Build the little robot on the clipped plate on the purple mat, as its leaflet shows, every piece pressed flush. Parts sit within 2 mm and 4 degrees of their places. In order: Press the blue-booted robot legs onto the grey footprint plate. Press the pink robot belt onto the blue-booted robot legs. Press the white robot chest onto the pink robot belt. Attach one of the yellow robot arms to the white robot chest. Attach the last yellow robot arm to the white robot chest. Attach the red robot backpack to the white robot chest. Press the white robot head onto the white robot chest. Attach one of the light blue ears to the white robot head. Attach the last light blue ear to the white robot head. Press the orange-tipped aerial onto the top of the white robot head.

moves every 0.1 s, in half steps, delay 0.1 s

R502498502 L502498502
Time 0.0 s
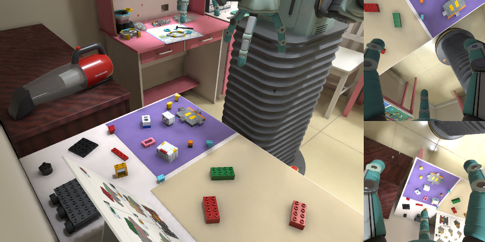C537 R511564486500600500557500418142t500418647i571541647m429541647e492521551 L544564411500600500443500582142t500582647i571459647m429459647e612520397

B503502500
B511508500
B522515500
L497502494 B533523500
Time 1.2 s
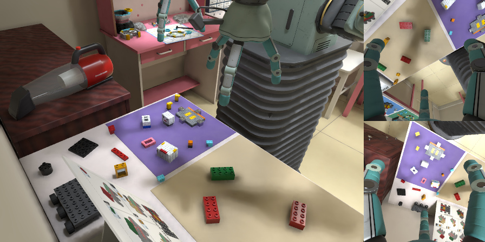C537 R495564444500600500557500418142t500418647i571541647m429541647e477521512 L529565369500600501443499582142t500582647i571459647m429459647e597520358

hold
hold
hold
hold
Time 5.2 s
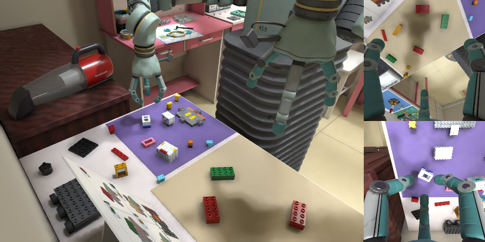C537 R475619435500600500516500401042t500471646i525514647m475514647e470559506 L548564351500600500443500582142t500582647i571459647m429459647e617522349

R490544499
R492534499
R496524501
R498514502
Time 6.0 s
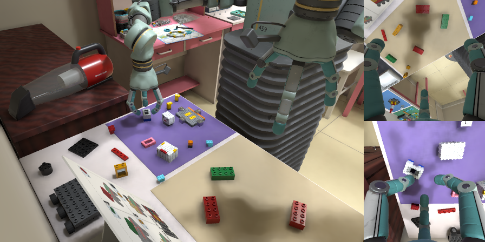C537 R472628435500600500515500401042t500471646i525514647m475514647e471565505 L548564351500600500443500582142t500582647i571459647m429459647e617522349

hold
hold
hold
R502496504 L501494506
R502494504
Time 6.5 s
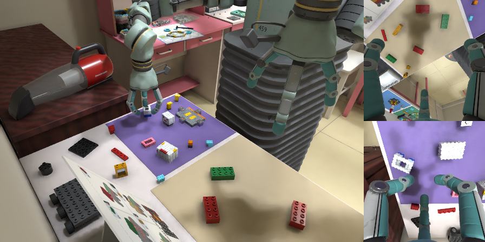C537 R472628434500600500515500401042t500471646i525514647m475514647e471565505 L548564351500600500443500582142t500582647i571459647m429459647e617522349

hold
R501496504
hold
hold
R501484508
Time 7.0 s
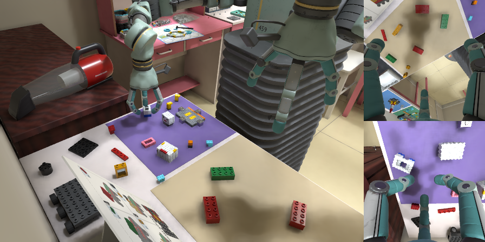C537 R472628435500600500515500401042t500471646i525514647m475514647e471565505 L548564351500600500443500582142t500582647i571459647m429459647e617522349

R500472518
R498466549
R496474579
R497496587
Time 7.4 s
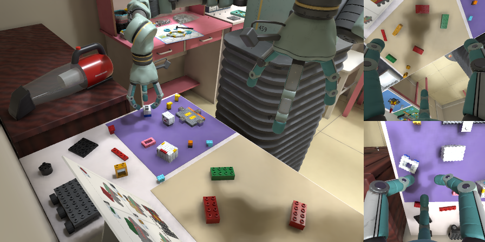C537 R472623441499600500515500401042t500471646i525514647m475514647e469562512 L548564351500600500443500582142t500582647i571459647m429459647e617522349

R497516573
R500526544
R499524522
hold
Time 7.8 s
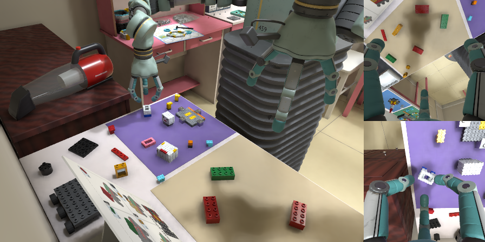C537 R471626451500600500515500401042t500471646i525514647m475514647e469564521 L548564352500600500443500582142t500582647i571459647m429459647e617522349

hold
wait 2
R500508502
R500520500
R500532500500502498500 L502498502
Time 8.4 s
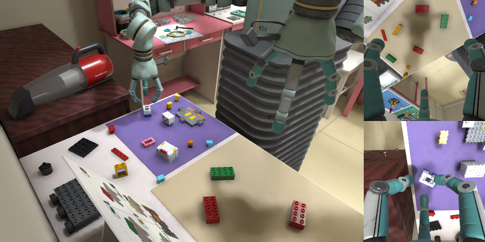C537 R471628451500600500515500401042t500471646i525514647m475514647e469565521 L548564351500600500443500582142t500582647i571459647m429459647e617522349

R500534502
R500532502
R500524502
R502518502
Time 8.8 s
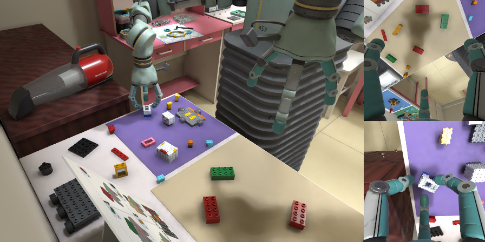C537 R471634451501600500514500401042t500471646i525514647m475514647e469569521 L548564351500600500443500582142t500582647i571459647m429459647e617522349

R502510502
hold
R500500502
hold
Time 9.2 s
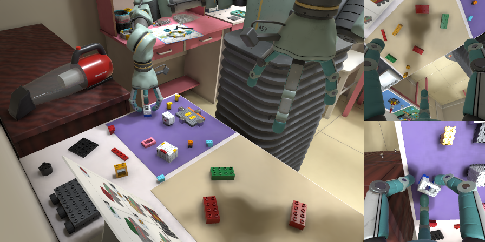C537 R471637451501600500514500401042t500471646i525514647m475514647e470570521 L548564351500600500443500582142t500582647i571459647m429459647e617522349

Rt500508500i493496500m507496500
Rt500512500i489494500m511494500
Rt500511500i490494500m510494500
Rt500503498i494497497m506497497
Rt500506496i487494492m513494492
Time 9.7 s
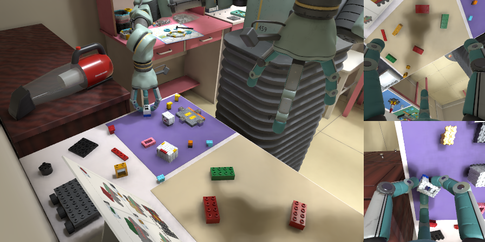C537 R471637451501600500514500401026t500482647i520510648m480510648e470570521 L548564351500600500443500582142t500582647i571459647m429459647e617522349

Rt500512493i479490487m521490487
Rt500512493i478490487m521490487
Rt500511494i479491488m521492489
Rm522492488
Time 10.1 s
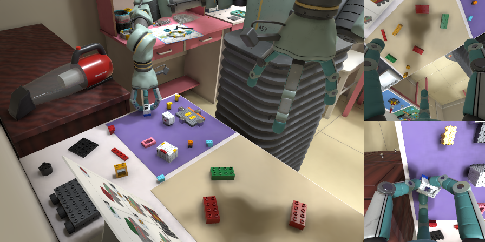C537 R471637451501600500514500401021t500485644i518507645m481508645e470570521 L548564351500600500443500582142t500582647i571459647m429459647e617522349

Rt500508496i480495490
Rt500507497i479495490
Ri479496490
R502488502m523492488
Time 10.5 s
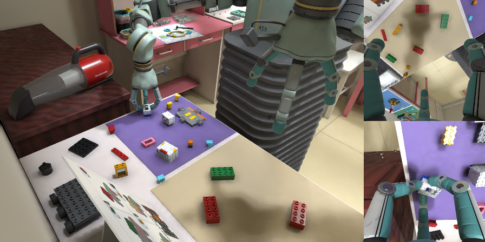C537 R471637451501600500514500401019t500486643i518506645m481508645e470570521 L548564351500600500443500582142t500582647i571459647m429459647e617522349

R506470501i478496490
R526448499498492500500i478496490
R556426493496478499500
R589428489492462497500t500506497i478496489
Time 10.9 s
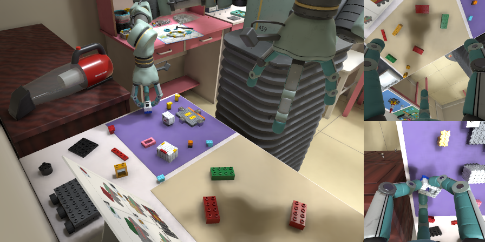C537 R473631451501600499516499401019t500487643i518507645m481508645e469568521 L548564351500600500443500582142t500582647i571459647m429459647e617522349

R615446485492450497500m524493487
R629478484490446497500i477496489
R633504481490444497500
R619528483490454497500
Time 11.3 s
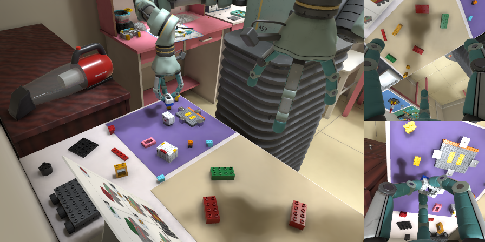C537 R496624448503600494548493412019t500487643i518507645m481508645e469566517 L548564351500600500443500582142t500582647i571459647m429459647e617522349

R595544488494468497500
R564548494496484499500t500505498
R536538497i477496488
R514524500
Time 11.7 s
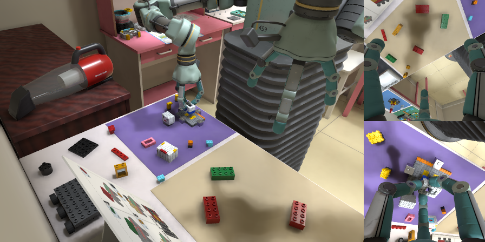C537 R508631446505599491560490421019t500487643i518507645m481508645e471571512 L548564351500600500443500582142t500582647i571459647m429459647e617522349

hold
R500504502m525494487
Rt500505498
Rt500504498i477497489
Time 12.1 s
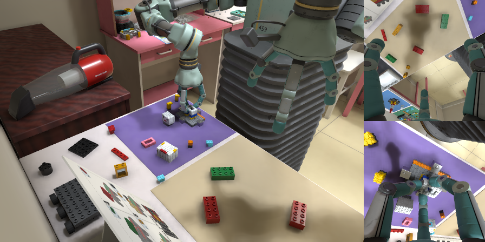C537 R509633446505599491560490421019t500487643i518507645m481508645e471574512 L548564351500600500443500582142t500582647i571459647m429459647e617522349

hold
R500498502500498500500
R498502502500494502500m525495487
R496504501500492502500
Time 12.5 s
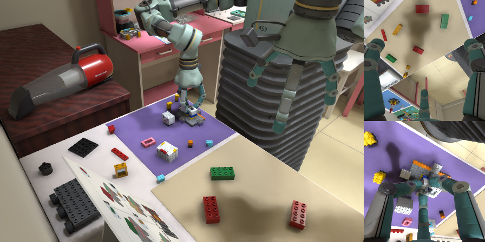C537 R509633446505599491560490421019t500486643i517508645m481508645e471574512 L548564351500600500443500582142t500582647i571459647m429459647e617522349

R498506500
R500506502
R502508504t500503498i476498489
R501506504
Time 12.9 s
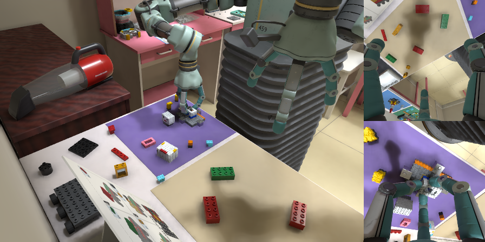C537 R509635445505600491563490423019t500487643i517508645m481508645e471574511 L548564351500600500443500582142t500582647i571459647m429459647e617522349

hold
R500502502i478495488
Rt500506497i484494491m518491489
Ri485494491
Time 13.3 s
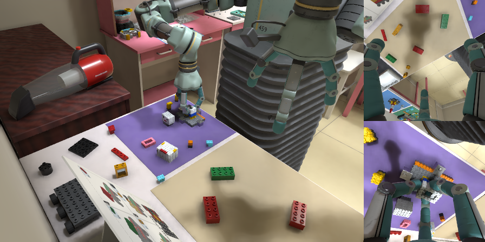C537 R509636445505600491563490423015t500485643i511510643m487510644e472575512 L548564351500600500443500582142t500582647i571459647m429459647e617522349

Ri486494492
R502498502504500503500t500507497m517491490
R502498500511498509500
R504498498518498512500i487494493m517490490
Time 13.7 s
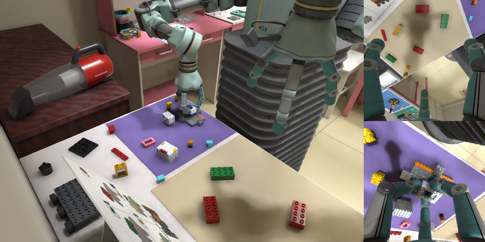C537 R509636446503600494563493423014t500485643i511509643m487510644e472574509 L548564351500600500443500582142t500582647i571459647m429459647e617522349

R504498498520498514500
R504498499515500510500t500508496m516490490
hold
R500498502502500502500
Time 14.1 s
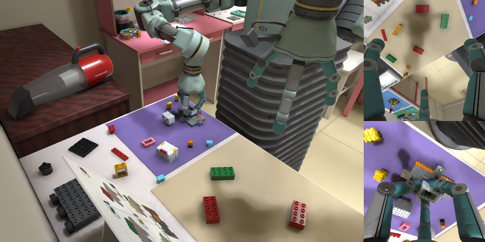C537 R509636445497600503564505423014t500485643i511509643m487510644e472571502 L548564351500600500443500582142t500582647i571459647m429459647e617522349

hold
Ri488494493m515489490
hold
hold
R502500502t499509495i489493493m514488490
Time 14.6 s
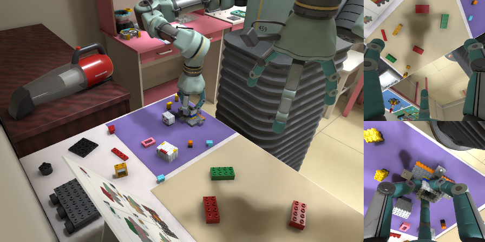C537 R509636445496600504564505423014t500485643i511509643m487509643e473571501 L548564351500600500443500582142t500582647i571459647m429459647e617522349

R502502502
R502504502
R500506502t499510495i490493494m514488491
R500508502
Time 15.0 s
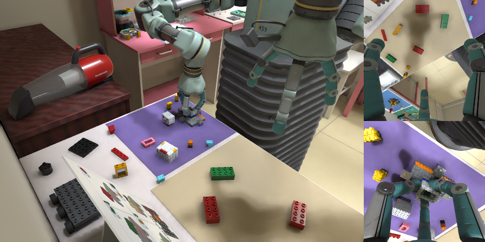C537 R509637445496600504564505423014t500484643i511508643m487509643e473571501 L548564351500600500443500582142t500582647i571459647m429459647e617522349

hold
R501506504t499511495i491492494m513488491
hold
hold
Rt499512494i492492495m512487491
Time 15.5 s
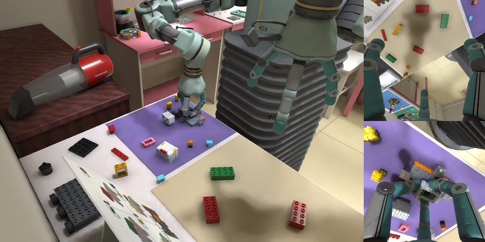C537 R509637445496600503564505423014t500484644i511508643m487508643e473572501 L548564351500600500443500582142t500582647i571459647m429459647e617522349

hold
R499502504
R499496504
R499492504t499513494i493491496m512486492
R501490504
hold
R501492504
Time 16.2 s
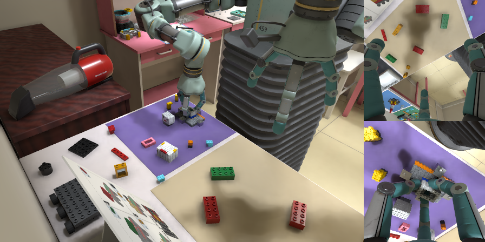C537 R509637445496600504564505423015t500484644i512508644m487508644e473571501 L548564351500600500443500582142t500582647i571459647m429459647e617522349

Rt499513492i493490494m512485490
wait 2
R501494504t500507497i497495498m507493496
R501496504t500500501i500500501m501500500
R501494504t500499500i501501500m499501500
R501490504t500498500i502501500m498501500
R500478502t500496499i503502499m497501499
